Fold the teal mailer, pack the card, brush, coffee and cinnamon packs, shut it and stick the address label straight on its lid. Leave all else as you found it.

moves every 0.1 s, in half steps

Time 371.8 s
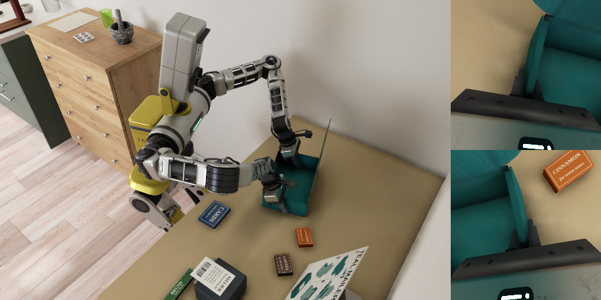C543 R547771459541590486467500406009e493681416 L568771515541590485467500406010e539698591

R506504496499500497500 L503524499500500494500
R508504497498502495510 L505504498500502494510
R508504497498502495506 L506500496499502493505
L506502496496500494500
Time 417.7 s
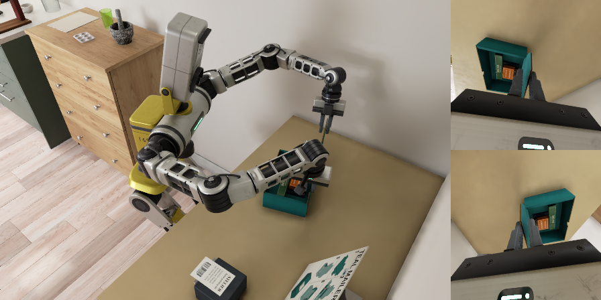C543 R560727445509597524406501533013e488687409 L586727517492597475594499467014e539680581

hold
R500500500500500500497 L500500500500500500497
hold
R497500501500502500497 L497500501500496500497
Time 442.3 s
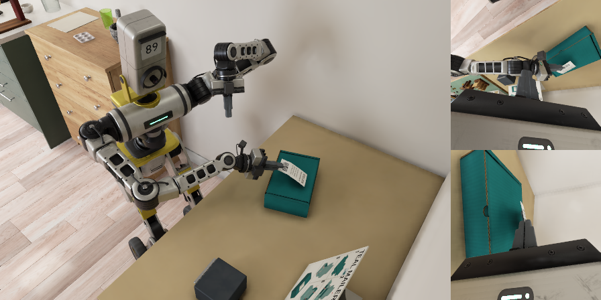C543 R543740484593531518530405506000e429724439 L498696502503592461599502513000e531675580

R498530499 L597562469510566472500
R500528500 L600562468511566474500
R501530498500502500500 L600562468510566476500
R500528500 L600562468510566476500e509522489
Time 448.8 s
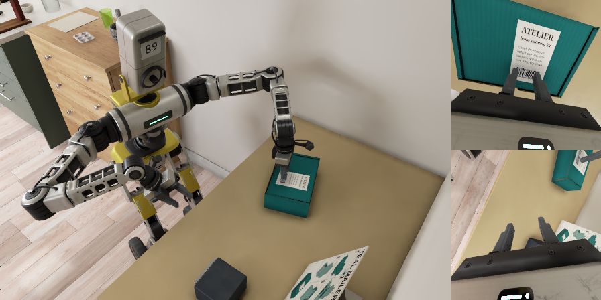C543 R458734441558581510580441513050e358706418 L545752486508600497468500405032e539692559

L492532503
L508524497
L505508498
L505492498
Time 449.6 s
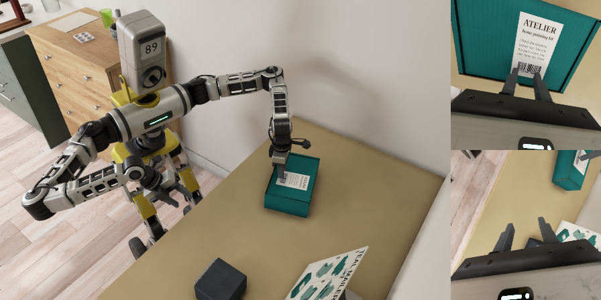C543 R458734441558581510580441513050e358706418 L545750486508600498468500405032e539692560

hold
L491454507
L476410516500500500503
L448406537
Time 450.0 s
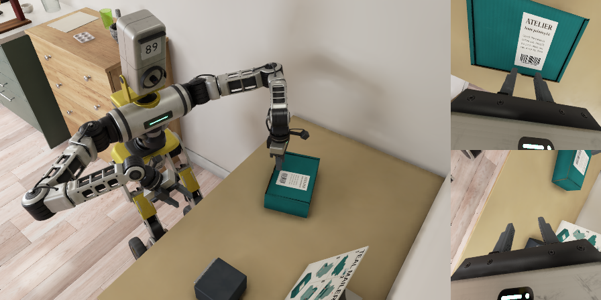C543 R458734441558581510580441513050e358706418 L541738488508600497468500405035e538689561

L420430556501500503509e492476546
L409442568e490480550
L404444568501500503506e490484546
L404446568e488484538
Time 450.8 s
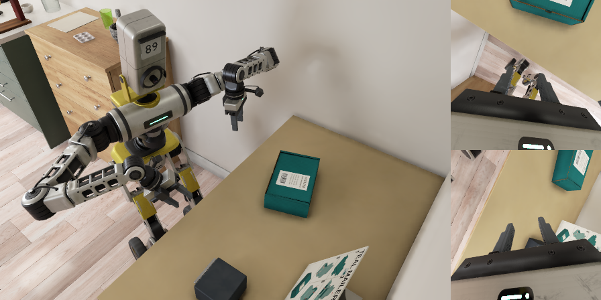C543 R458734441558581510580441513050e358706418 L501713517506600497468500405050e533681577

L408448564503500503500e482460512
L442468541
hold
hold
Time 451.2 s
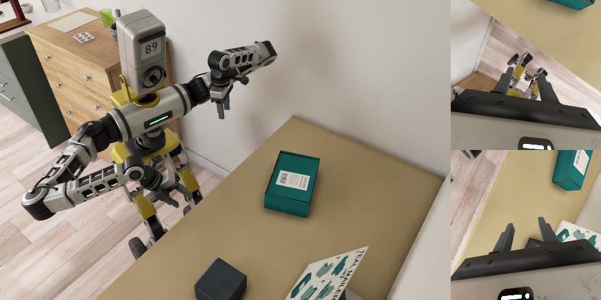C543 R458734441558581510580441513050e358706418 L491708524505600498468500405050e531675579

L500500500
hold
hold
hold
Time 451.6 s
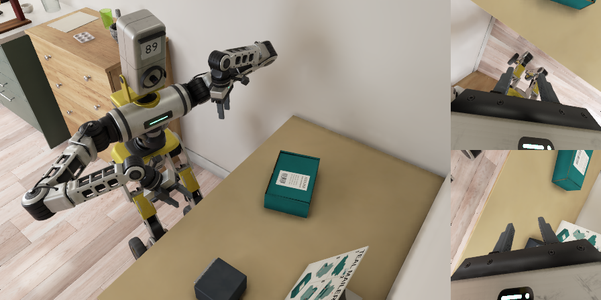C543 R458734441558581510580441513050e358706418 L491708524505600499468500405050e531675579

hold
hold
hold
hold
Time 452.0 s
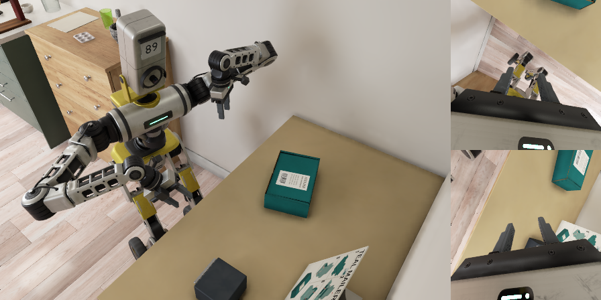C543 R458734441558581510580441513050e358706418 L491708524504600499468500405050e531675579

done
